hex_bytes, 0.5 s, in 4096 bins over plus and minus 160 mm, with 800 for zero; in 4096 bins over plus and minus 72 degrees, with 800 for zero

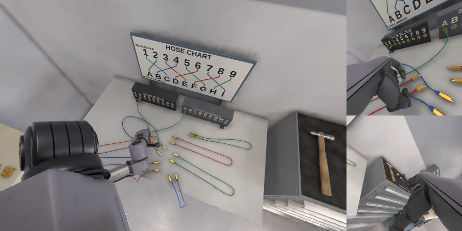R 364 601 -222, 49 86 9, 67 -44 59, 96, tips 15 -12 123, 26 105 124, 5 106 125, -16 106 122, -40 102 103. L -141 826 274, 13 99 2, 25 -2 -97, 12, tips 15 -27 108, 23 -66 109, 5 -43 74, -11 -40 66, -27 -38 60. Base. Head 62 62. Camera 896, 0 88 47, 100 0 0

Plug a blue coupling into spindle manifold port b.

8008008008008008000008008008008008008008008008008008008008008008007617C08F08127F5858DF1800800800800800800800800800800800800800800800800800800800800
